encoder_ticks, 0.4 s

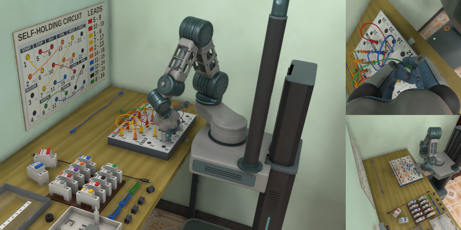R joints 43 -112 21 135 24 57 -38, 310 -29 42, 0 -61 -79, -1 79 -61, 0, tips 0 28 121, 10 0 156, 0 42 158, -11 0 156. Torso joints 587. Base. Camera -162 1314 870, 29 -83 -47, -93 -36 6
2532,779,2287,3590,2325,2697,1613,0,0,28,121,10,0,156,0,42,158,-11,0,156,587,0,0,2048

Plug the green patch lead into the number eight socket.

2495,783,2318,3567,2340,2729,1625,0,0,28,121,-4,0,149,0,43,158,4,0,148,587,0,0,2048
